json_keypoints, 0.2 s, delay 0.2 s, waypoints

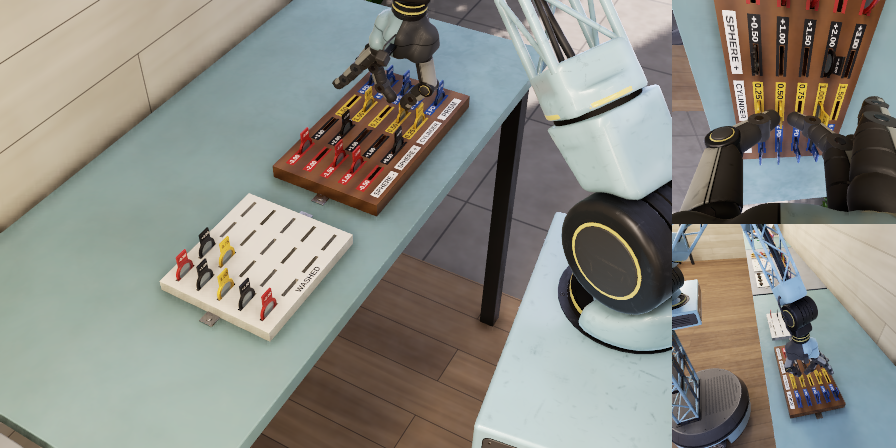R 528 -478 84, 10 -2 -99, 98 -14 11, 9, tips 0 -18 175, 30 108 170, 0 14 177, -30 103 172. Camera 69 738 996, 32 -65 -69, -91 -41 -4
{"arm": {"points": [515.3, -475.8, 203.0, 513.6, -476.2, 82.2, 541.8, -480.2, 85.2], "thumb": [0.0, -17.6, 175.2], "index": [30.3, 108.1, 170.2], "middle": [0.0, 14.4, 177.2], "ring": [-30.3, 103.5, 171.5]}}

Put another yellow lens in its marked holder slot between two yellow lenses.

{"arm": {"points": [537.6, -396.8, 216.7, 535.7, -396.6, 95.8, 566.0, -400.8, 99.2], "thumb": [0.0, -18.3, 175.5], "index": [30.3, 121.1, 160.4], "middle": [0.0, 15.9, 177.3], "ring": [-30.3, 123.6, 158.0]}}
